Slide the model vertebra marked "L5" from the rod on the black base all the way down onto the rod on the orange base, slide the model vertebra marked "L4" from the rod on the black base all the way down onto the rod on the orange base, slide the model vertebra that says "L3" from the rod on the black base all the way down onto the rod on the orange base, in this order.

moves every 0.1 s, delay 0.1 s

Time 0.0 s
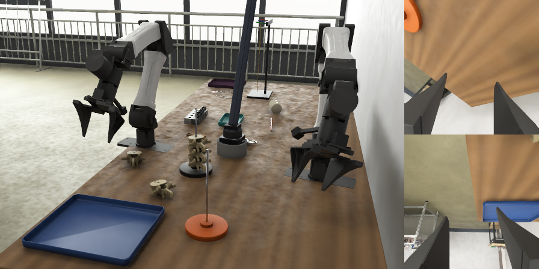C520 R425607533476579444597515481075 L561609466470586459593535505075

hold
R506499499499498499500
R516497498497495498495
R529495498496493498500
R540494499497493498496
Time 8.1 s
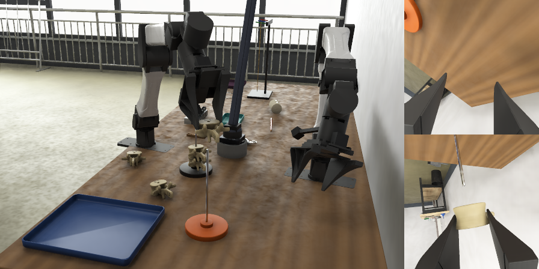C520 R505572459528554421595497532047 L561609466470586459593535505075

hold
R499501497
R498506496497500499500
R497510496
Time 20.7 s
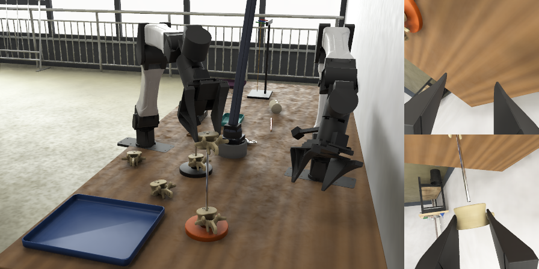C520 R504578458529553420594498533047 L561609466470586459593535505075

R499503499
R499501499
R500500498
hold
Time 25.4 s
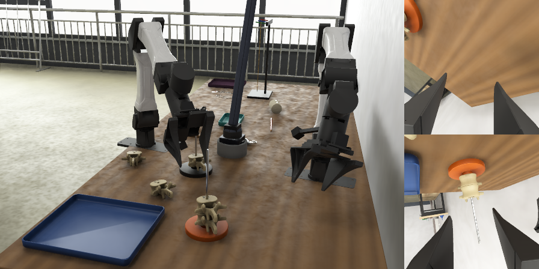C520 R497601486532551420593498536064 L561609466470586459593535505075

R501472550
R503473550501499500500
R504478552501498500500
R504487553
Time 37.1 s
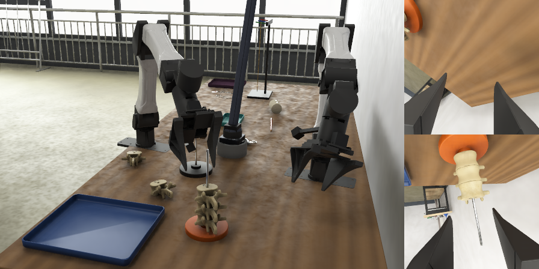C520 R501597469527551418595498530064 L561609466470586459593535505075

hold
hold
hold
hold
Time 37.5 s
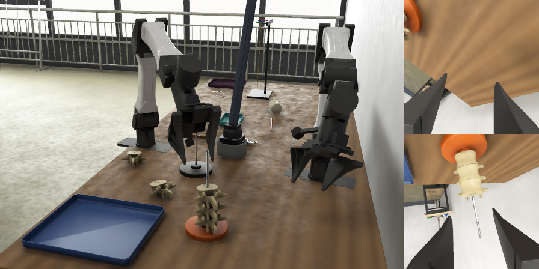C520 R500596472527551418595498530064 L561609466470586459593535505075

R500499502
hold
hold
hold
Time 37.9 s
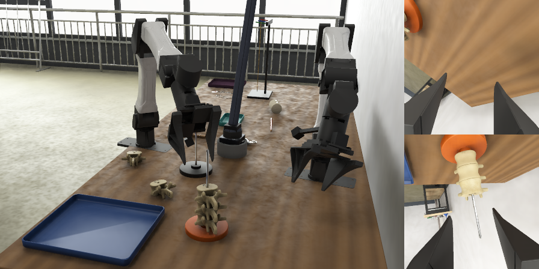C520 R500596472527551418595498530064 L561609466470586459593535505075

hold
hold
hold
hold
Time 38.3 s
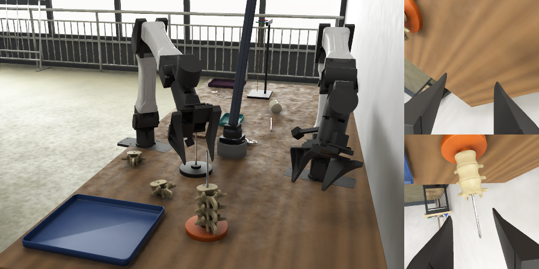C520 R500596472527551418595498530064 L561609466470586459593535505075

done
